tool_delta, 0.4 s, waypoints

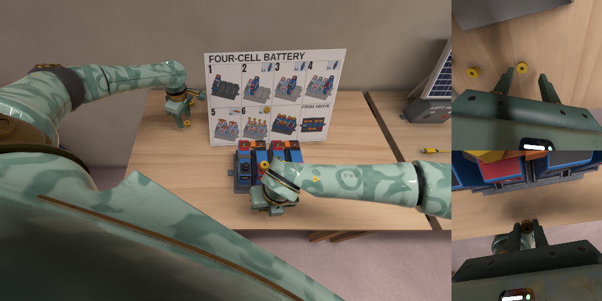R 119 577 164, 1 100 2, 100 -1 7, 24. L -163 594 512, -1 100 0, -37 0 -93, 52. Base. Camera 646, 0 85 53, 100 0 0

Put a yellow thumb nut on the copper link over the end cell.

R570549389500499526476 L500500500 B500500500
